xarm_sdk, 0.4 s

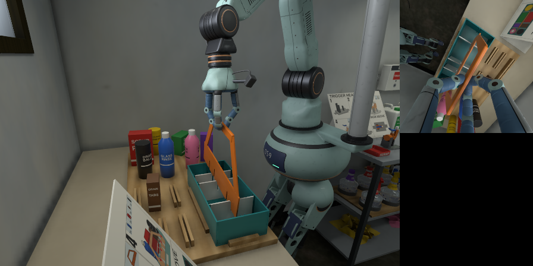R 398 193 275, -1 11 -99, 100 -1 -1, 3, tips 0 -11 145, 6 7 144, -5 7 143. Base. Camera 616 726 455, -27 -90 -33, -96 29 0
arm.set_servo_cartesian([397.9, 193.3, 274.7, -179.3, -6.2, 89.4])
arm.set_gripper_position(16)
arm.move_thumb(0.0, -11.1, 145.4)
arm.move_index(5.6, 6.5, 143.7)
arm.move_middle(-5.4, 6.6, 143.5)
base.move(0.0, 0.0, 0.0)

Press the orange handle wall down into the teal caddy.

arm.set_servo_cartesian([398.1, 193.5, 306.2, -179.4, -6.8, 89.4])
arm.set_gripper_position(169)
arm.move_thumb(0.0, 18.1, 124.7)
arm.move_index(-19.4, -15.5, 118.7)
arm.move_middle(18.6, -14.4, 119.5)
base.move(0.2, 0.1, 0.0)
